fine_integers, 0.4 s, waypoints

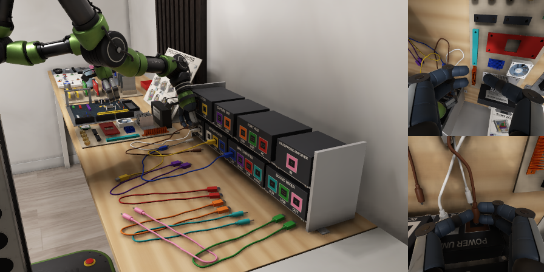R 561 9 830, 13 9 -99, -5 100 8, 5, tips 0 -12 128, 12 11 130, -12 10 130. L 317 160 926, 20 -24 -95, 5 97 -24, 23, tips 0 21 129, 12 -19 130, -12 -19 131. Base. Camera 51 -1211 1305, 39 85 -36, 91 -42 0
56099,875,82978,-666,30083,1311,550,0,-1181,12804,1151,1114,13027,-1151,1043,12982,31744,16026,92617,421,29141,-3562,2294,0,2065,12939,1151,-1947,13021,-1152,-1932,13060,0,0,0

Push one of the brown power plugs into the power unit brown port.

56993,873,83138,-655,30062,1345,0,0,918,11105,1151,-785,11729,-1152,-661,11877,31801,15988,92604,421,29149,-3563,2341,0,2072,12931,1151,-2046,13012,-1152,-1943,13052,40,6,0
